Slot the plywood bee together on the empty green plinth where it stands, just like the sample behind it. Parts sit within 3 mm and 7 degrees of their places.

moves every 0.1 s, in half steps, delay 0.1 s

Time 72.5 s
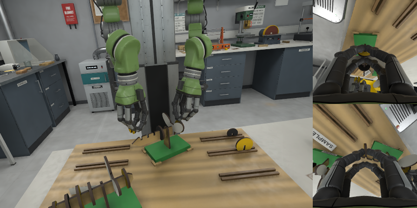C522 R476571376501600500567500574000t519495646i518510647m482505645r482495645e456522450 L517576397474595485550499413000t518507645i518494646m482493646r482506646e546524482

R526482471498536499500
R519494481498530499500
R509506491500522500500
R504506497498512499500t500524486i500461474
R500500500498504499500
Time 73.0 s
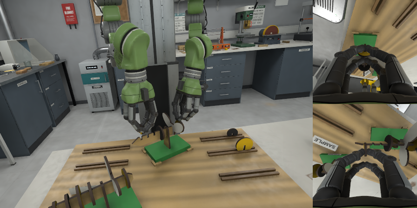C522 R482569369500600500586500550000t519495646i518510647m482505645r482495645e459521442 L517576397474595485550499413000t518507645i518494646m482493646r482506646e546524482

hold
hold
hold
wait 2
R496510507499500502500
R493520514
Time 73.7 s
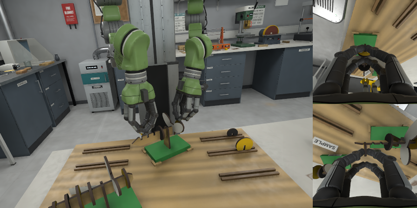C522 R482569369501600499587500550000t519494646i518510647m482505645r482495645e459521442 L517576397474595485550499413000t518507645i518494646m482493646r482506646e546524482

R494520512502500501500
R495518504501500498500 Li500504499
R498520499503500495500
R496522498505500491500 Lt500497500
R498520499
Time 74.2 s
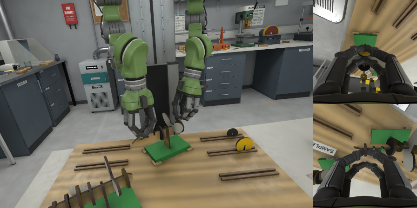C522 R481575371501600500587499550000t519494646i518510647m482505645r482495645e458523444 L517576397474595485550499413000t518507645i518494646m482493646r482506646e546524482

R498520504 Lt500497499
hold
R501504503 Lm500504499
hold
hold
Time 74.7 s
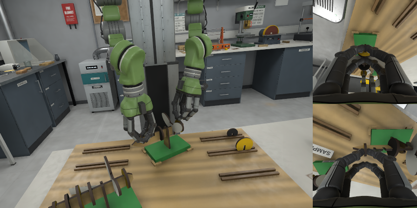C522 R481578371504600502587496550000t519494646i518510647m482505645r482495645e458524444 L517576397474595484550499413000t518506646i518494646m482493646r482506645e546524482

hold
R499500502t500513493i500478489m500482490r500518490
Rt499500500i500499500m500499500r500501500
R501498503t500499500i500501500m500501500r500499500
Rt500499500i500502500m500501500r500499500
Rt500499499i500501499m500501499r500499499 Li500503498
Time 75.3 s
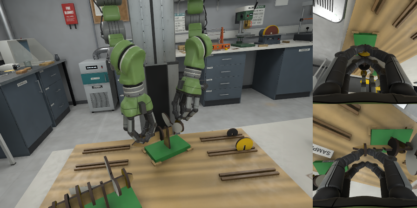C522 R481578371504600502587496550003t519492647i518512647m482507646r482493646e458524444 L517576397474595484550499413000t518506646i518494646m482494646r482506646e546524482

R499498502t500498499i500502499m500502499r500498499
R499484502t500496500i500503500
R499470502i500503500
R499476502i500501500 Lm500503498
Ri500499500m500502501r500498501
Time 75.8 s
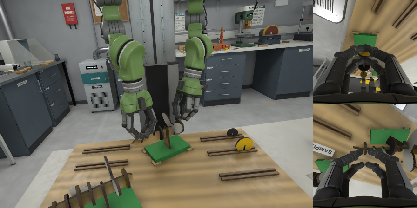C522 R481574371504600501587496550010t519489646i518515647m482509645r482491645e458523444 L517576397474595485550499413000t518506646i518493646m482494646r482507646e546524482

Ri500498500m500503501r500497501
hold
Rm500502501r500498501
R499498502i500499500
Rt500499500r500499501
hold
Rt500503500i500497500m500498500r500502500
Rt500505500i500495500m500495500r500505500
Ri500495500
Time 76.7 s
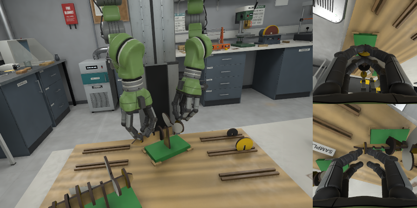C522 R480574371504600502587496550004t519490647i518511647m482511647r482489647e458523443 L517576397474595485550499413000t518506646i518493646m482493646r482506646e546524482

Rt500505500i500495500m500495500r500505500
R501498503499500502500t500504500i500495500m500495500r500505500
R503500504497502505500t500506497i500490496m500491496r500509496
R504500505495504509500t500516492i500477488m500477488r500523488
R504506505t500511495i500484492m500485492r500516492
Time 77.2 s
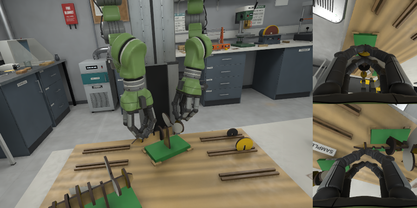C522 R481574371500600500587500548000t519495646i518506647m482505646r482494646e458523444 L517576397474595485550499413000t518506646i518493646m482493646r482506646e546524482

R501510503500500500500t500504499i500495498m500495498r500505498
R499514502502500496500t500502499m500496498r500504498
R497516501503500495500t500512494i500482491m500483491r500517491
R497516501503500495500t500514492i500478488m500479488r500521488
R498518504503500495500t500513494i500481490m500481491r500519491 Lm500504499
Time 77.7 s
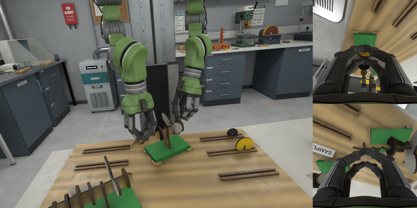C522 R481577371502600501588498548000t519495646i518506647m482505646r482494646e458524444 L517576396474595484550499413000t518506646i518493646m482493645r482506645e546524482

Rt500508497i500487494m500487495r500513495
Rt500505498i500491496m500492497r500508497
Ri500490496m500491496r500509496
Rt500507497i500488495m500489495r500511495
Rt500508497i500487494m500488494r500512494
Rt500509496i500485493m500487493r500514493
Ri500484493m500485493r500515493
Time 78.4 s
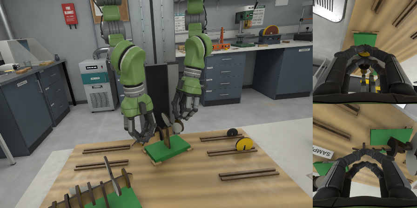C522 R481578371504600502588496548000t519496646i518507647m482505646r482494647e458524444 L517576396474595484550499413000t518506646i518493646m482493646r482506645e546524482

Rt500510495i500483491m500484492r500516492
Lm500503499
R501500503t500506497i500488494m500489495r500511495 Lt500501500i500499500m500500499r500501500
R499498502t500497499i500499498m500500498r500500498 Lt500508501i500492501m500493501r500507501
R499498502t500492501i500506500m500507500r500493500 Lt500512500i500488501m500489501r500512501
R499496502t500492501i500507500m500508500r500492500 Lt500511500m500490501r500513502
R499480502501494498500t500494501r500494501 Lt500505500i500494500r500512502
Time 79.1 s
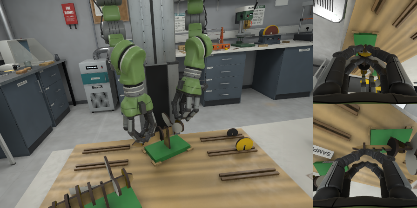C522 R481578371504600502587496548000t519493646i518507646m482507646r482493646e458524444 L517576397474595484550499413010t518513646i518488647m482488646r482509645e546524482

R499464502500486496500i500505500 L501498503i500498500r500508502
R495468502498476495500i500502500 L504478505i500501500m500499500r500502501
R491482500499466493500 L514460507501500498500t500499500m500501500r500498500
R488494501497464492500 L537468508504504493500
R487500500497464492500 L559488508506508488500r500497499
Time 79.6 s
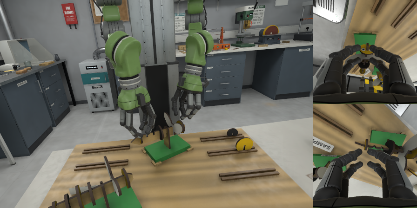C522 R480572371508600503578492563011t519487647i518514646m482514646r482487647e457522443 L518572397475596485550499413020t518518646i518482647m482482647r482520647e546523482

R487502500497462492500 L575510507507508486500r500498500
R487504500496462491500 L587526507508508484500t500499501i500501500m500501500r500498500
R487504500496464491500 L591532507508510484500
R487504500496464491500 L591534507506510483500t500499500
R485504499497464492500 L590534508506508483500
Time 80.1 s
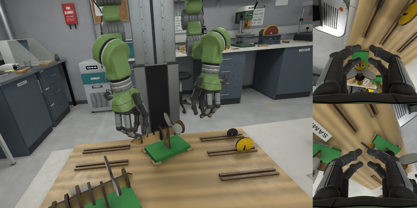C522 R476573370515599504547489587011t519487647i518514646m482514646r482487647e453522444 L542576399487599494542500409017t518516647i518484647m482484646r482516647e547521480

R485504499497464492500 L588534509506508483500
R485504499496462491500 L578530506506508483500
R487506500496462491500e492488494 L561524504505506487500e503504490
R485504499496464491500e496492495 L536514505e503494490
R484506501496464491500 L512502502500502496500
